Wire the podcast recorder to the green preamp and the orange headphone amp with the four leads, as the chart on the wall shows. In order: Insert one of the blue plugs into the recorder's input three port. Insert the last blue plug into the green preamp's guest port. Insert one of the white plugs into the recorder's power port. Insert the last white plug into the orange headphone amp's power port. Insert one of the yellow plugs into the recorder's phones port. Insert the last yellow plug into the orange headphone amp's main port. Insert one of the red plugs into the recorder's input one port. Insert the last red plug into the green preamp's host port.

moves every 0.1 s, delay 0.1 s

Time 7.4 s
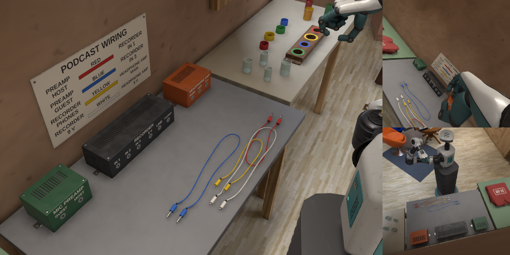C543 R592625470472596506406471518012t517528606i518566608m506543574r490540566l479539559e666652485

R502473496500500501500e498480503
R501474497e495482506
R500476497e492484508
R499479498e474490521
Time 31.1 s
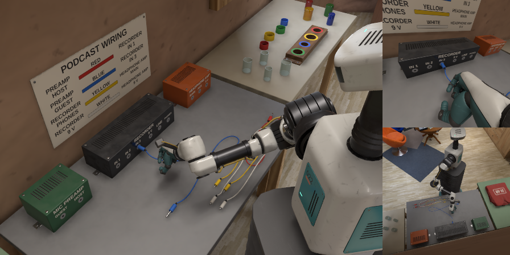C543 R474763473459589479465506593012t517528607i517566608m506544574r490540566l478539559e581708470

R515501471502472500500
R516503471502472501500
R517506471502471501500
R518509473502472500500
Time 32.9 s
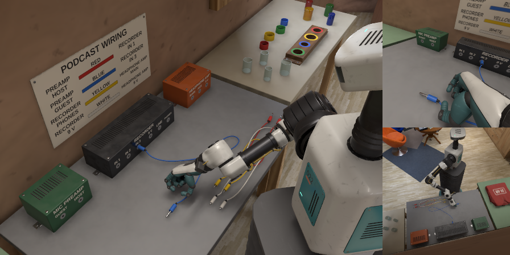C543 R488770453479590461412500547012t517528607i517566608m506544574r490540566l478539559e594698476

R491513485501501500500
R490520481501502500500
R491523482
R494520488
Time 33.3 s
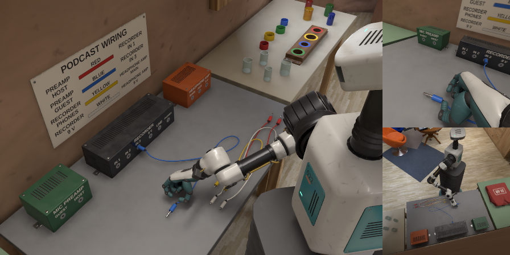C543 R486776448478590462413500549012t517528607i517566608m506544574r490540566l478539559e594712461

R497514494
R499506499
hold
hold
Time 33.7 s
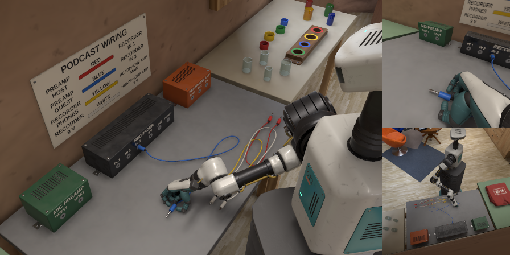C543 R484781446479590462413500549013t517527607i517566608m506544574r490540566l478539559e593715457

Rt500505500i500495500
Ri501495500
Ri501495500
Ri501495500
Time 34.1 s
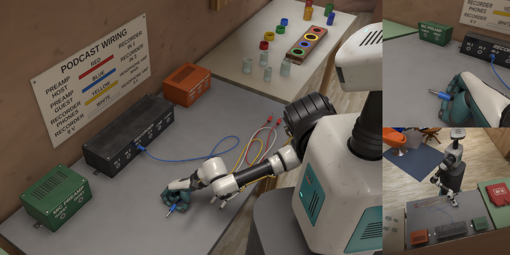C543 R484781446479590462413500549007t517531607i518562608m506544574r490540566l478539559e593715457

Rt500501500i500495500
Ri500495500
Rt500501498i500497498
Rt501505496i501495496m500500497r500500497l501501498
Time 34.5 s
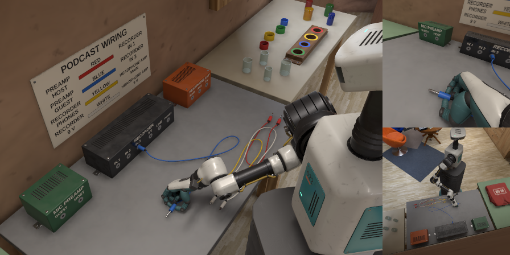C543 R484781446478590462413500549004t517532607i518558608m506544574r490540566l478539559e593715457

Rt501509495i502492494
Rm500500497r500500497l501501497
Rt501509497i502491496m500500497r500500497
Rm500500497r500500497l500500498
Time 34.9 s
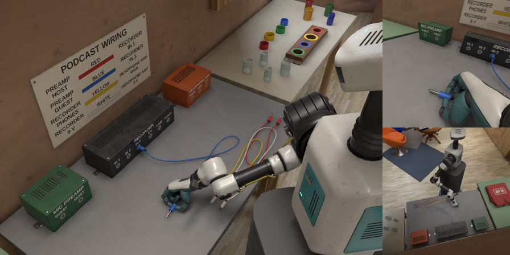C543 R484781446479590462413500549002t518534605i519558607m506544570r490540562l479540557e593715457

Rm500500497r500500497l500500498
Rm500500497r500500497l500500498
R500494499
R499486499i501491495m500500497r500501497l500501498
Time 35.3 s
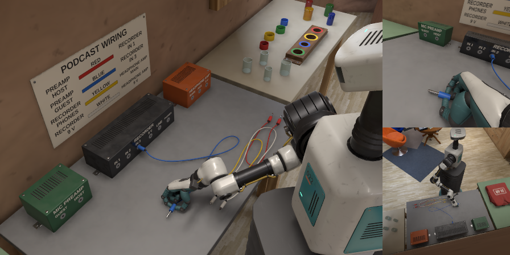C543 R485781446478590462413500549002t518534606i520558608m506544567r490540559l479540554e593715457

R497473500500503499500
R493461502499508498500m500500497l500501498
R488459505498514497500
R486471509498520496500m500501498r499501499l500501498
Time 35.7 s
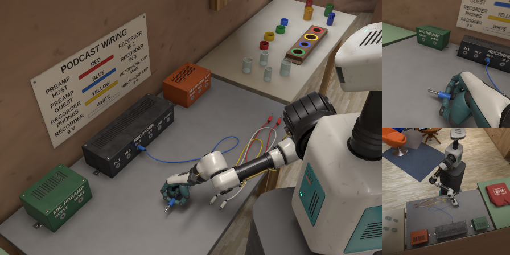C543 R482767447477590463419503558002t518534606i520558608m506544563r490541557l478541552e592710465

R486485512497523496500
R488495513496523496500
R491499512497520497500r500502499
R494500509498515498500
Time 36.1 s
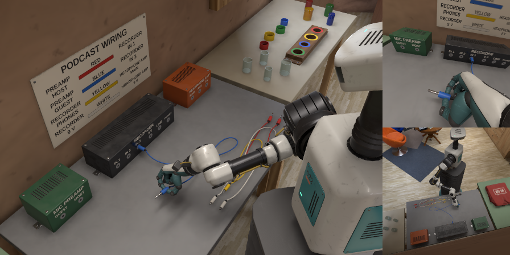C543 R478764452471590466438509578003t518534606i520558608m506545562r490542556l478542551e586714462

R497500505499508498500
R498500501500503499500
hold
hold
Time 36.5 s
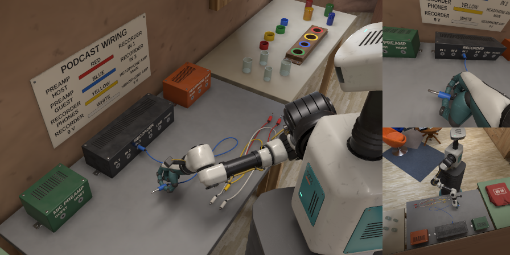C543 R476764455469590468447511584003t518534606i520558608m506545562r490543555l478542550e585715461

hold
B502502504
B508506517
B515513535
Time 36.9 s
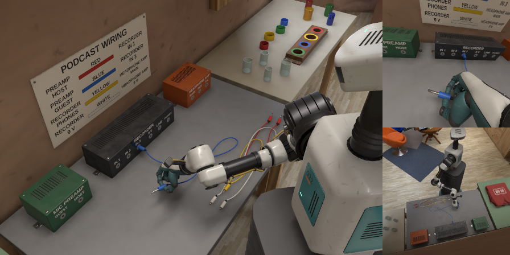C543 R475764453469590468446511584003t518534606i520558608m506545562r490543555l478542550e582715459

B522520551
B526524561
B527525564
B526523560
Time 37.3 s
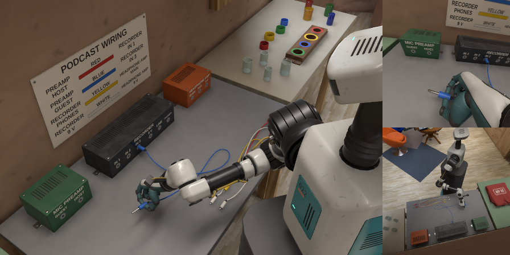C543 R455764426474590464434511574003t518534606i520558608m506545562r490543555l478542550e559716447

B522520551
B515513536
B507507518
hold
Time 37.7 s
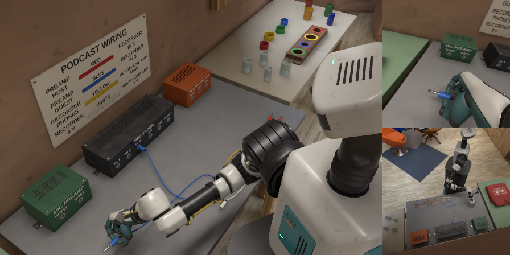C543 R442764399480590461425511565003t518534606i520558608m506545562r490543555l478542550e544715438

hold
hold
hold
hold
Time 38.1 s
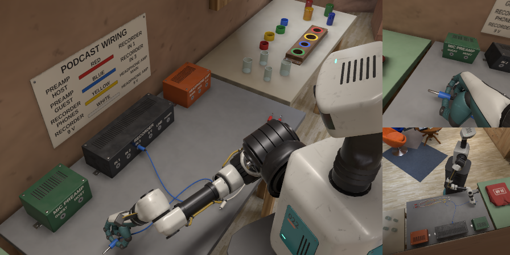C543 R443764401479590461425511565003t518534606i520558608m506545562r490543555l478542550e545715438

hold
hold
hold
hold
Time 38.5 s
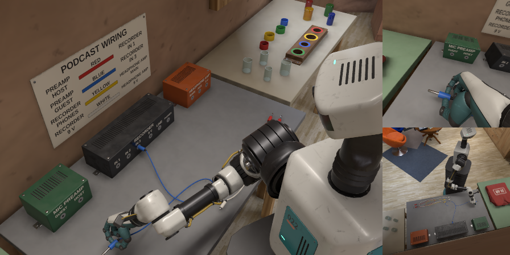C543 R443764400479590461425511565003t518534606i520558608m506545562r490543555l478542550e545715438

R497499501499504500500
R492499503498510499500
R487500506496517499500
R483501509494522499500
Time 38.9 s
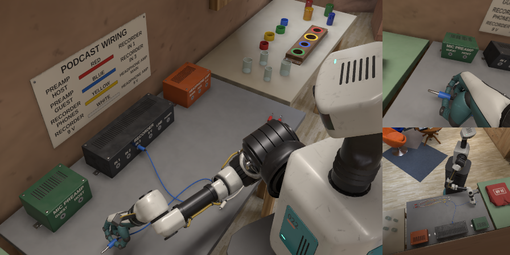C543 R441764401476589461431513571003t518534606i520558608m506545562r490543555l478542550e543717435

R480501510493526499500
R480500510494527499500
R480500510494528499500
R480501510493528499500
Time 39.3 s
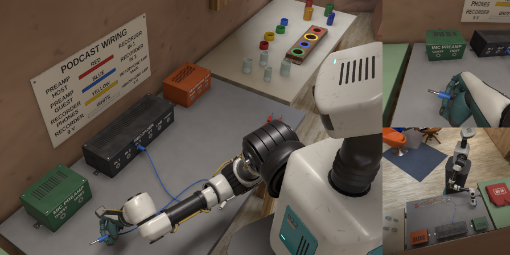C543 R432765406464586463461522590003t518534606i520558608m506545562r490543555l478542550e535721428

R481500510493527499500
R482500509494526499500
R482500509494526498500
R482501508494527498500
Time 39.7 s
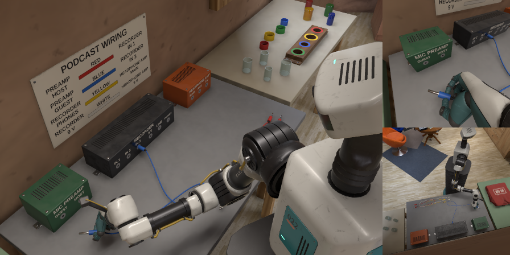C543 R424766411452583471498531595003t518534606i520558608m506545562r490543555l478542550e524722420

R483501508494527499500
R483502508495526499500
R484502508495526499500
R484503508494525499500
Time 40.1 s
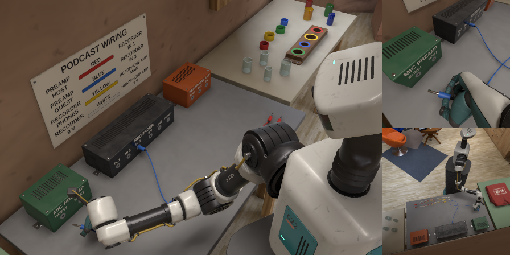C543 R415767416444582486537540584003t518534606i520558608m506545562r490543555l478542550e512721412

R483508510495519499500
R481512512497512500500
R485512510499506500500
R490508506t503509496
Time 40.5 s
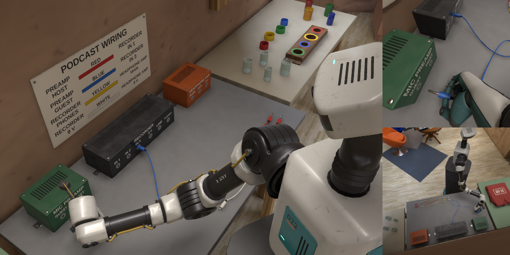C543 R408771420443582493553544573003t518534606i520558608m506545562r490543555l478542550e502717407

R496503502
hold
hold
hold
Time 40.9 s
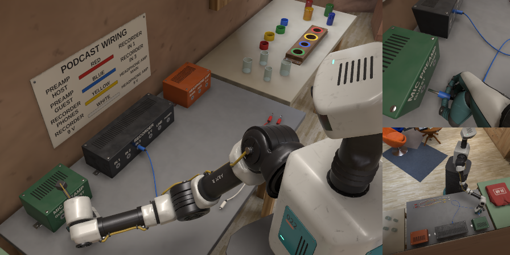C543 R407773421443582493554544572003t519534606i520558608m506545562r490543555l478542550e501717406

hold
R501498500
R502497500
hold
hold
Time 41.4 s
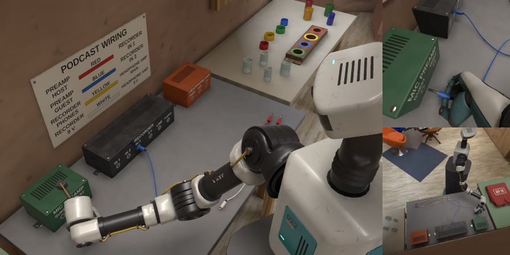C543 R407773421443582493553543572003t519534606i520558608m506545562r490543555l478542550e501717407

hold
R497498502501497501500
R494498504501495501500
R493498504501496501500
R494498503
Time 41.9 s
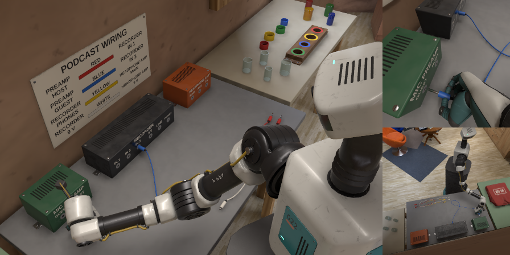C543 R405773422442581492550543575003t519534606i520558608m506545562r490543555l478542550e500716407

R495498503
R495497503
hold
hold
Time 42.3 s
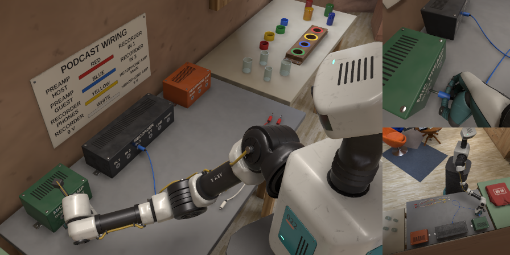C543 R403773424442581491549543575003t519534606i519558608m506545562r490543555l478542550e498715407

hold
R500498500t500511494i501488493m500500501r500500501l500500501
R499498501t502519489i503481488
R498498502t503524485i505478484
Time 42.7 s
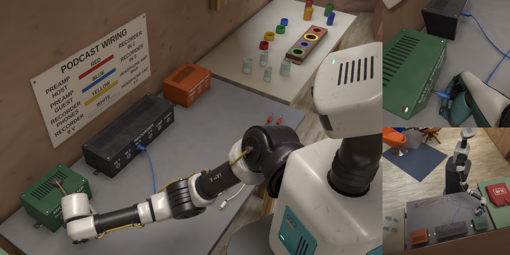C543 R402773424442581491549543575002t519534606i518557607m506545563r490543556l478542551e498715406

R497497503t503524485
R496497503t503525484i505477483
R495497503m500500499r500500499
R494497504
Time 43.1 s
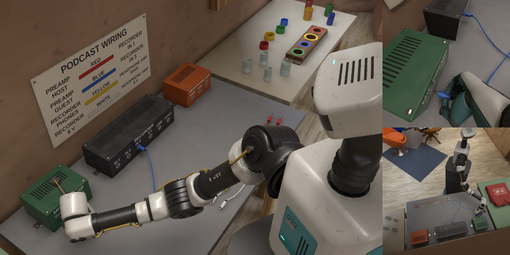C543 R400773425442581491549543575002t518535606i519558608m506545563r490543556l478542551e496713406

R494497504
R494497504
R493496504
R492496505
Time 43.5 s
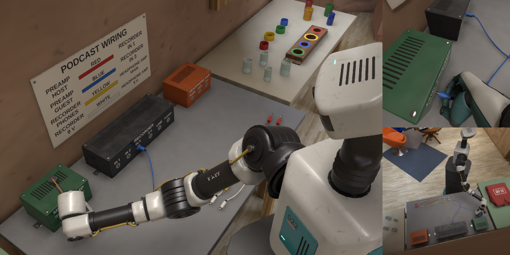C543 R399773426442581491550543575001t517535606i519558608m506545562r490543556l478542551e493712405

R491496506i506476482
R492496506
R492496505
R492495505
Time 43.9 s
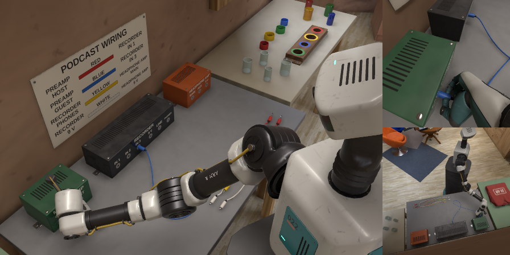C543 R397773427443581491550543575001t517535606i518558608m506545562r490543556l478542551e491710404

R491495506
R490495506
R491495506
hold
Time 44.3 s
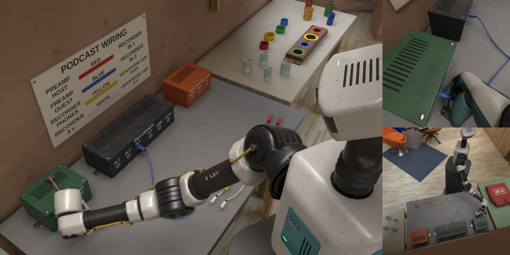C543 R396773428443581491550543575001t515535605i518558608m506545562r490543556l478542551e490709403

hold
R495496504t503513493i503486492
R498497502t501500500i500499500
R500498501t500498500i500502500
R502498499t500499500i500501500
